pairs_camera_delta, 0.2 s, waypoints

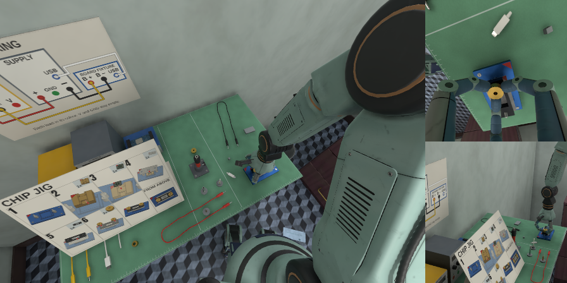R 181 123 703, 0 50 87, 36 -81 46, 21, tips 0 -19 132, 16 8 131, -16 9 131. Base. Camera 709, 0 -49 -87

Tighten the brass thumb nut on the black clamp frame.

position x=+1 y=+1 z=+0 rotation rx=+0.0 ry=+14.3 rz=+25.2 grip=-16 thumb thumb_x=+0 thumb_y=+4 thumb_z=-1 index index_x=-5 index_y=-2 index_z=-2 middle middle_x=+3 middle_y=-3 middle_z=-1 | base forward=+0 left=+0 turn_left=+0.0
